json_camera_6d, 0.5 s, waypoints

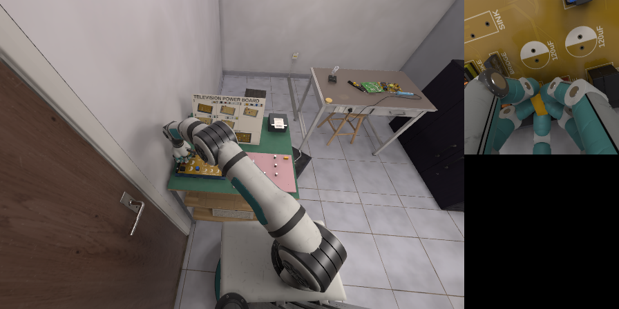R -274 27 1019, 0 55 84, -97 20 -13, 14, tips 0 -17 145, 9 -3 145, 5 7 146, -11 16 144, -12 -4 146. Base. Camera 896, 0 -58 -82
{"arm": {"position": [-0.274, 0.027, 1.019], "rotation": [0.238, 0.813, -0.531, -0.971, 0.200, -0.131], "gripper": 0.014, "thumb": [0.000, -0.017, 0.145], "index": [0.009, -0.003, 0.145], "middle": [0.005, 0.007, 0.146], "ring": [-0.011, 0.016, 0.144], "little": [-0.012, -0.004, 0.146]}, "base": [0.000, 0.000, 0.000]}

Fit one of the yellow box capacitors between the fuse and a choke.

{"arm": {"position": [-0.274, 0.027, 1.019], "rotation": [0.241, 0.811, -0.533, -0.971, 0.201, -0.132], "gripper": 0.022, "thumb": [0.000, -0.022, 0.145], "index": [0.012, -0.004, 0.145], "middle": [0.008, 0.010, 0.145], "ring": [-0.013, 0.019, 0.144], "little": [-0.016, -0.005, 0.146]}, "base": [0.000, 0.000, 0.000]}
